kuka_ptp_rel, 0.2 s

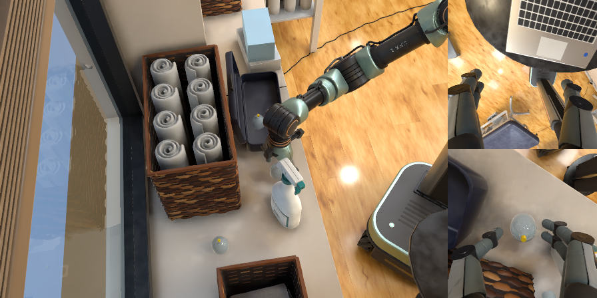R joints 25 36 83 35 -109 -79, 517 -469 34, 2 -1 -100, 26 97 0, 63, tips 0 -41 145, 12 40 147, -12 40 147. L joints -2 147 113 -36 69 -77, 412 362 347, 0 0 -100, 0 -100 0, 126, tips 0 75 145, 12 -74 147, -12 -74 147. Torso joints 747. Camera 1088 -120 1207, -38 -37 -84, -61 79 -8

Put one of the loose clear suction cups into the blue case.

R: PTP_REL {A1 0.79, A2 -0.76, A3 -1.76, A4 -0.86, A5 -0.33, A6 -0.92}
R: GRIP(63.5)
